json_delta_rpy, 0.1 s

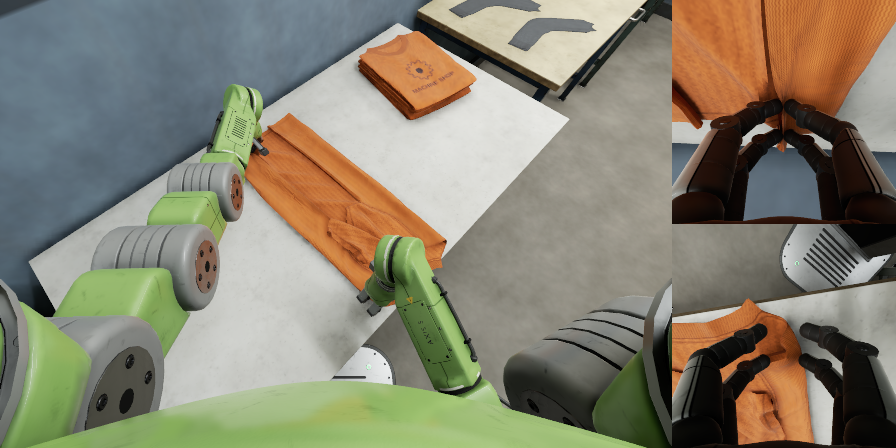R 277 -107 34, 0 0 -100, -60 80 0, 31, tips 19 -24 147, 18 24 147, -18 24 147, -18 -24 147. L 736 278 32, 30 26 -92, -70 72 -3, 0, tips 19 7 147, 18 -9 147, -18 -8 148, -18 7 148. Base. Head 0 63. Camera 96 0 775, 45 0 -89, 0 -100 0

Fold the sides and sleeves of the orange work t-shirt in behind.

{"right": {"position": {"x": -0.3, "y": 0.2, "z": -1.8}}}
